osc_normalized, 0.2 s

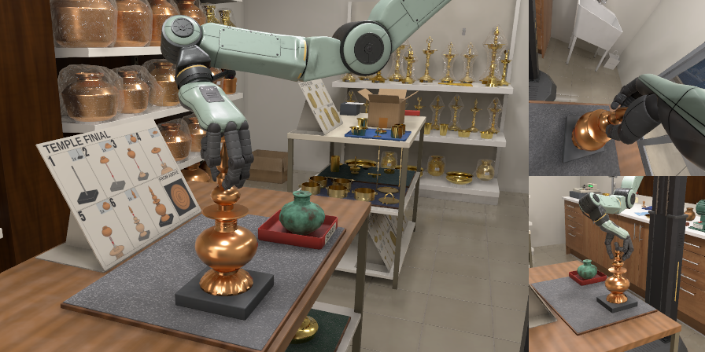R 539 364 247, 0 1 -100, -80 60 0, 35, tips 20 29 148, 31 83 150, 8 83 150, -13 48 79. Camera 204 1152 476, 30 -92 -26, -95 -32 1

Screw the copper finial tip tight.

[0.000, 0.000, 0.003, 0.001, 0.004, 0.089, 0.39, 0.000, 0.000, 0.000, 0.000, 0.000, 0.000, 0.000, 0.000, 0.000, 0.000, 0.000, 0.000]
